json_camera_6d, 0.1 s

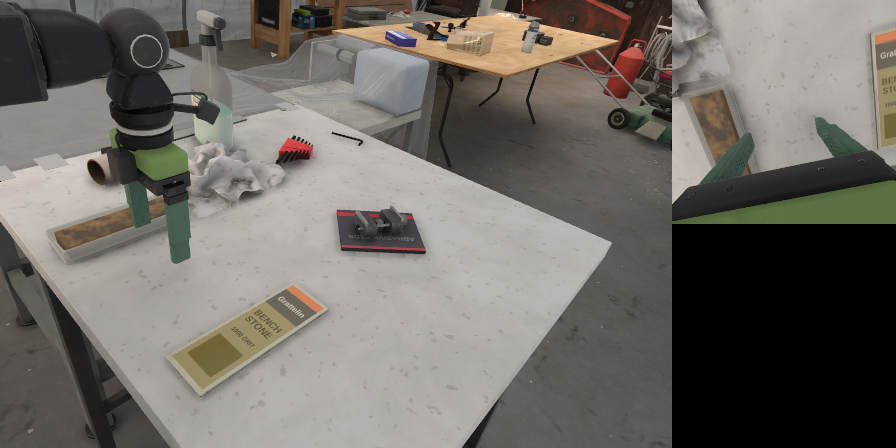R -248 15 631, -11 82 56, 72 45 -52, 96. Camera 433, 10 -83 -55
{"arm": {"position": [-0.248, 0.015, 0.631], "rotation": [0.682, -0.346, 0.644, 0.724, 0.448, -0.525], "gripper": 0.096}}

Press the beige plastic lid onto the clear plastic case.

{"arm": {"position": [-0.192, 0.045, 0.595], "rotation": [0.682, -0.347, 0.644, 0.724, 0.443, -0.529], "gripper": 0.096}}
